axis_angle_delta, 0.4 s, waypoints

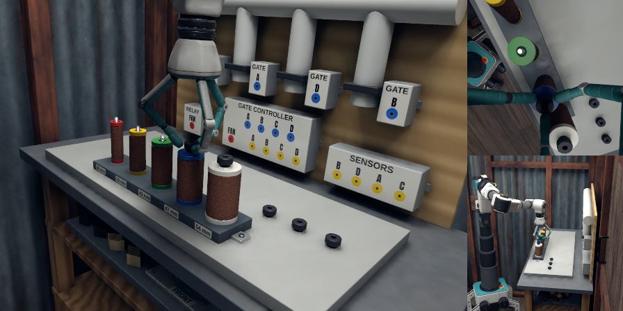R 351 -413 972, 0 0 -100, 17 -99 0, 30, tips 0 -21 167, 19 11 167, -19 11 167. Base. Camera -221 -640 1196, 91 24 -32, 28 -96 7

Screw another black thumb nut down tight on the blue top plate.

position: 0.0 0.0 0.1; rotation: 0.00 0.00 1.00 61.8; gripper: 3.2; thumb: 0.0 -0.1 0.0; index: 0.0 0.0 0.0; middle: 0.0 0.0 0.0
base: 0.0 0.0 0.0
